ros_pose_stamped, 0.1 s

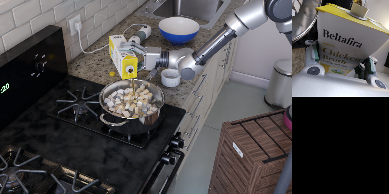R 586 622 208, 39 92 1, -2 0 100, 86. Camera -499 938 879, 74 -28 -61, -34 -94 2
pose: {position: {x: 0.5862, y: 0.6222, z: 0.2083}, orientation: {x: 0.134, y: 0.693, z: 0.694, w: 0.145}}
gripper: {position: 0.0856}

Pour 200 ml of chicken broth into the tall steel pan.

pose: {position: {x: 0.5866, y: 0.6217, z: 0.2094}, orientation: {x: 0.133, y: 0.692, z: 0.695, w: 0.145}}
gripper: {position: 0.0802}
